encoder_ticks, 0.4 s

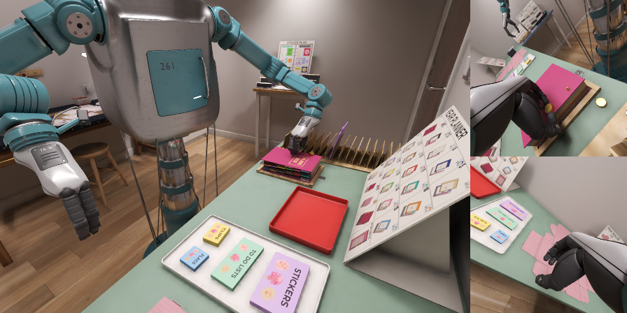R joints -16 63 9 122 46 -60 29, 396 -404 163, 0 0 -100, 100 0 0, 33, tips 15 23 124, 21 71 125, 4 71 125. L joints 32 50 -44 84 93 -67 -78, 410 281 49, 0 0 -100, -3 100 0, 10, tips 17 -29 106, 18 -65 108, 6 -43 74. Torso joints 388. Base. Camera 794 -447 427, -63 64 -44, 72 69 -2
1869,2769,2155,3441,2566,1363,2375,33,15,23,124,21,71,125,4,71,125,2413,2622,1549,3002,3105,1283,1161,10,17,-29,106,18,-65,108,6,-43,74,388,0,0,2048

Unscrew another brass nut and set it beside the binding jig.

1867,2769,2156,3441,2567,1364,2375,33,15,22,124,21,71,125,4,72,126,2603,2466,1418,2775,3057,938,670,7,17,-27,106,19,-57,108,6,-44,75,388,0,0,2048
